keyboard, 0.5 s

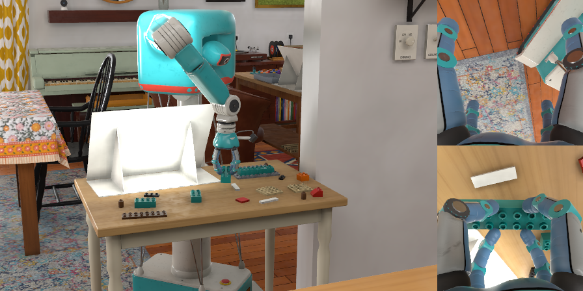R 22 529 1895, -1 100 0, -71 -1 -70, 39, tips 0 -26 122, 27 0 122, 0 27 122, -26 0 122. L -97 862 2735, 5 100 -6, 80 -8 -59, 126, tips 0 73 123, 73 0 123, 0 -73 123, -73 0 123. Base. Camera 1339, 0 23 97, 100 0 0

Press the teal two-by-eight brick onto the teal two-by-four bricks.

R> d30 r4 w48 e19 x15
